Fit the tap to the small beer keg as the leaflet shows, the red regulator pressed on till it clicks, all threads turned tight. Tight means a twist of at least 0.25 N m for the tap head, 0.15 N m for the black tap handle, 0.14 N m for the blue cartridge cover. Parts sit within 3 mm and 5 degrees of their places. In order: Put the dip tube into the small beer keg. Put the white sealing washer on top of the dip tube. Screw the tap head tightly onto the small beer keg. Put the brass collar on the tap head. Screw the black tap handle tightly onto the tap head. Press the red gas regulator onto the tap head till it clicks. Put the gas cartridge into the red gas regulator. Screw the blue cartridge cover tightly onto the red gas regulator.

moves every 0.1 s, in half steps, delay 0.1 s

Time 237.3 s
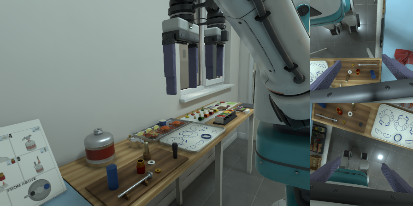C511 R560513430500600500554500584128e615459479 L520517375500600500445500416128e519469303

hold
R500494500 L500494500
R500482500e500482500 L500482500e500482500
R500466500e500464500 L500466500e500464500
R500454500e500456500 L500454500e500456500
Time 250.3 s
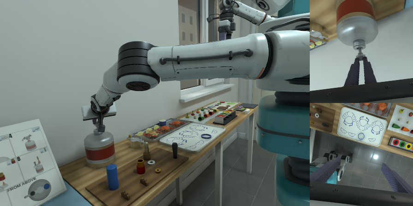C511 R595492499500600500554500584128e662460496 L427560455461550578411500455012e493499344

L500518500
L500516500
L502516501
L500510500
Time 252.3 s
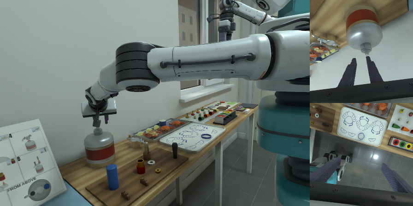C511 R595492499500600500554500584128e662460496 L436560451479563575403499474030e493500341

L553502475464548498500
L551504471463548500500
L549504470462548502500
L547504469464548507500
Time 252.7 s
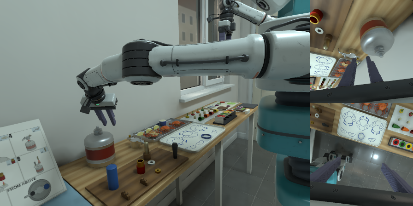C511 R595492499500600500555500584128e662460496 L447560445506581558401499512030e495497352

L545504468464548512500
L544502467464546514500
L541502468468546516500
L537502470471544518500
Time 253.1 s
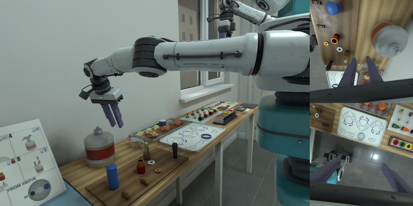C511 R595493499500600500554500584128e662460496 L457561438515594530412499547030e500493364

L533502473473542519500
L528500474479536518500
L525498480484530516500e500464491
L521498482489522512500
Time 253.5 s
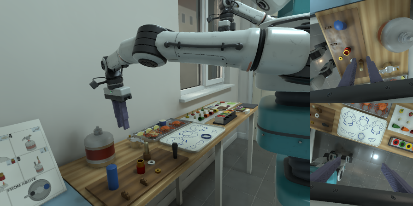C511 R595493499500600500554500584128e662460496 L465561432506600507431500572030e500486364

L523500488493514508500
L517500491
L507498495
hold
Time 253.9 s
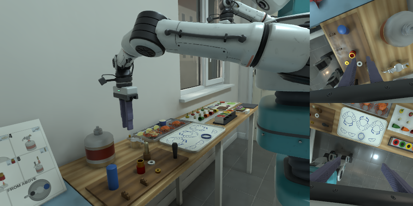C511 R595493499500600500554500584128e662460496 L469561429500600500440499580030e500481361

hold
hold
B500500495
B500500481
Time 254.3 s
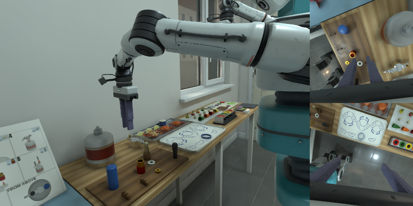C511 R595493499500600500555500584128e662460496 L469561429500600501440500580030e500481361

R502500501 L501500503500502500500 B500500464
L503500504 B500500455
B500500458
B500500471
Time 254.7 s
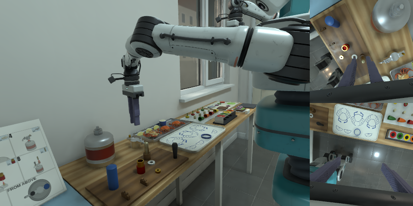C511 R609493500500600500564500577128e673460491 L476561445500600501450500587030e499481372

B502500489
L497500498 B510500500
R496500500 B524500503
B539500502
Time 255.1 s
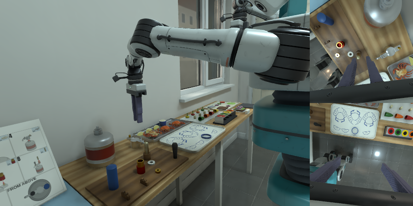C511 R611492501499600500566500575128e678460489 L477560451500600501453499588030e498481379

B550500502
B556500503
B557500503
L501500498 B553500502
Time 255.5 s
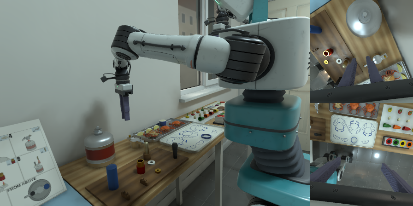C511 R593492517500600500565500576128e661460503 L459561465500600501452499588030e482481391

B545500502
B533500502
B519500501
hold
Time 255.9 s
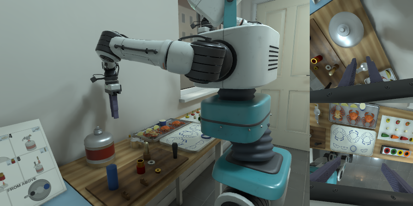C511 R578493529500600500565500576128e645460517 L444561476500600500452500587030e467481404

hold
hold
hold
hold
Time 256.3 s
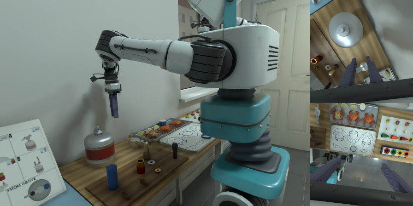C511 R578492529500600500565500576128e644460518 L445561476500600501452500588030e466481405

hold
hold
hold
hold
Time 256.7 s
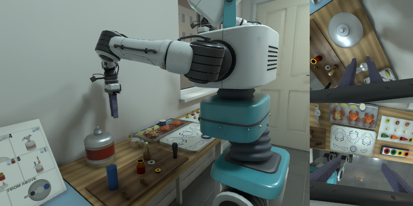C511 R578492529500600500565500576128e644460518 L444561476500600501452500588030e466481405

L517504486500508500500
L534508471500518500526
L545510461500534500500
L552512456500550500500
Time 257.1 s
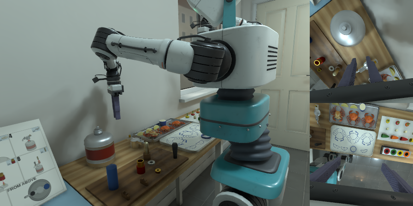C511 R578492529500600500565500576128e644460518 L449562472500600501461499592030e464479401

L560516451498560499500
L562516450498562499500
L563516448498562499500
L562514450500564500500
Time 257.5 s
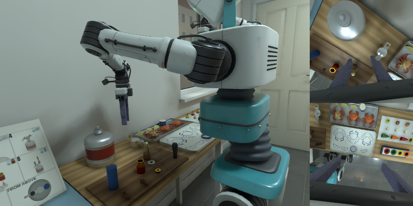C511 R578492529500600500565500576128e644460518 L462565461500600500506500600056e460477390

L561514449500564500500
L562518447498562499500
L564524447498558499500e496500475
L564532447498550499500e496502482
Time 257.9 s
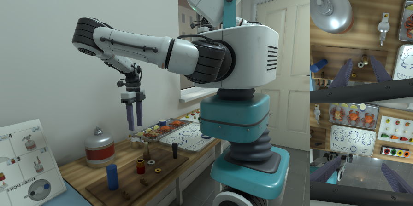C511 R578492529500600500565500576128e644460518 L476569449499600501552500585056e458477381

L559548453499528497500e495516493
L551566458499508497500e495522504
L537574470e495532513
L521572482
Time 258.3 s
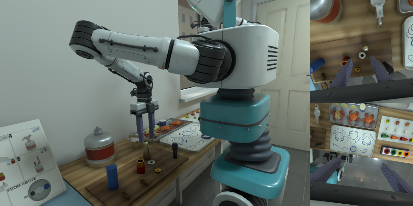C511 R578492529500600500565500576128e644460518 L488581439500600500567500574056e457479379

L509564491
L504554497
L500540500
L500528500
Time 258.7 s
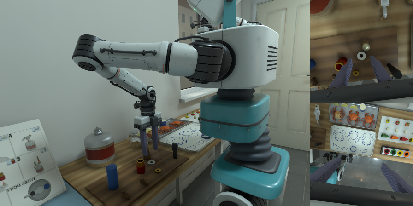C511 R578492529500600500565500576128e644460518 L491595438500600500567500574056e456487383

L500514500
hold
hold
L500516500
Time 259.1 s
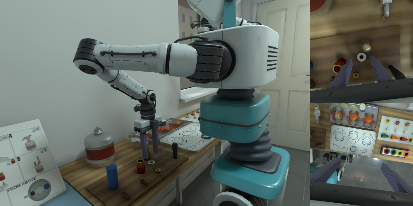C511 R578492529500600500565500576128e644460518 L490597438500600500567500575056e456490384

L502530501
L502534501
L499532502e499536502
L500528500e497536496
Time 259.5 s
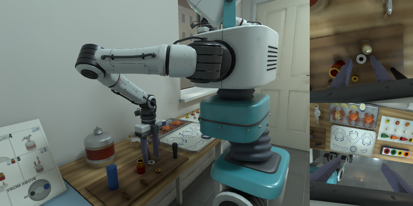C511 R578492529500600500565500576128e644460518 L491604438500600500567500574056e456493385

L498520499
L498510499
hold
hold
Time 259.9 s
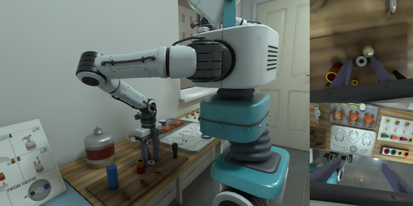C511 R578492529500600500565500576128e644460518 L490607438500600500567500575056e456498385

L500500500499500502460
L500500500499500502460
L500500500500500500460
hold
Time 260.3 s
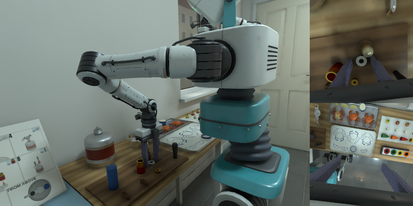C511 R578492529500600500565500576128e644460518 L491607438499600500567501575056e456498386

hold
hold
L500500500500500500460
L500500500500500500490
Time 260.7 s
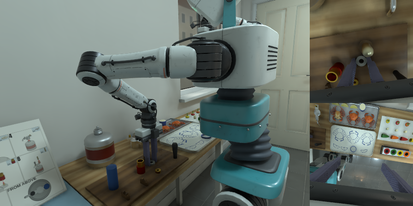C511 R578492529500600500565500576128e644460518 L491607438500600500567500575032e456498385

L500500500500500500490
L500500500500500500490
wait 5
L500476500
L500448500500498500500
L500424500500488500500
L499408502500478500500
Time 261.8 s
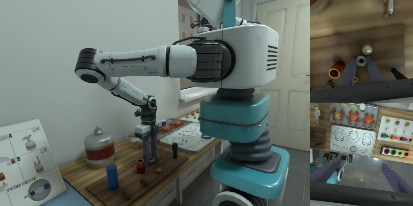C511 R578492529500600500565500576128e644460518 L490602438500600500566500575032e456495384

L492398502498472499500e503442474
L482398504498468499500e505442471
L460406510498466499500e506452469
L439420514498466499500
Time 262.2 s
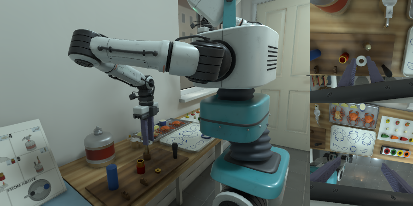C511 R578493529500600500565500576128e644460518 L488580438500600500549500587032e456483377

L420440520500466500500
L407456523500466500500
L399468526500466500500
L399474526499468502500
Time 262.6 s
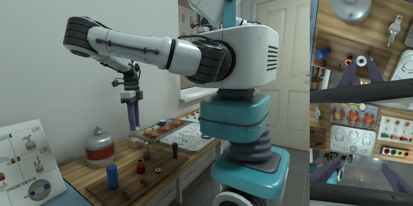C511 R578492529500600500565500576128e644460518 L472565442501600500525500597032e457478371

L399478526499468502500
L399478526501466503500
L405478522501468503500
L413478520501472503500
